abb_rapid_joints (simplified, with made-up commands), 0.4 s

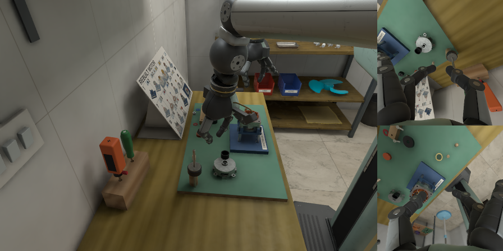R joints 111 32 -109 120 -71 16 -49, 429 -107 1064, -7 6 -100, -68 -73 1, 53, tips 0 -38 145, 23 103 129, 0 33 147, -23 100 131. L joints 111 53 -112 108 -72 10 17, 537 266 1067, 10 -12 -99, 61 79 -4, 19, tips 0 21 144, 23 -99 132, 0 -16 145, -23 -103 129. Torso joints 823. Base. Camera 489 771 1459, 19 -79 -58, -98 -20 -4
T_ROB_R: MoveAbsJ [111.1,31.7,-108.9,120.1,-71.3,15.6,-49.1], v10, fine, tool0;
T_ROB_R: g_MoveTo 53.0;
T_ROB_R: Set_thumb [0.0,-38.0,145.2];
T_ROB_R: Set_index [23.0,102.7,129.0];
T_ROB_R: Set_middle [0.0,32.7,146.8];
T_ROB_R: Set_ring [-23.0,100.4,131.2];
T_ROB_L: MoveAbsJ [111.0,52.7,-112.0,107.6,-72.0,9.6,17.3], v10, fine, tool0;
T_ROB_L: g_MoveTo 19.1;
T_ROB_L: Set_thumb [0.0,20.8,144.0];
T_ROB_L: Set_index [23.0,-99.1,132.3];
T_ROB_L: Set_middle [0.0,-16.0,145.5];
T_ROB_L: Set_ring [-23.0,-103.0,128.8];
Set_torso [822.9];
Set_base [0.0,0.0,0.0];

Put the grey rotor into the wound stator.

T_ROB_R: MoveAbsJ [113.8,47.6,-109.6,126.1,-72.0,15.7,-26.7], v200, fine, tool0;
T_ROB_R: g_MoveTo 39.4;
T_ROB_R: Set_thumb [0.0,-32.4,144.7];
T_ROB_R: Set_index [23.0,101.2,130.0];
T_ROB_R: Set_middle [0.0,27.1,145.8];
T_ROB_R: Set_ring [-23.0,102.2,129.5];
T_ROB_L: MoveAbsJ [107.8,47.2,-113.7,95.6,-69.1,9.3,22.9], v150, fine, tool0;
T_ROB_L: g_MoveTo 21.6;
T_ROB_L: Set_thumb [0.0,20.6,145.3];
T_ROB_L: Set_index [23.0,-101.3,129.8];
T_ROB_L: Set_middle [0.0,-18.8,147.1];
T_ROB_L: Set_ring [-23.0,-102.8,129.7];
Set_base [-0.1,0.1,0.0];
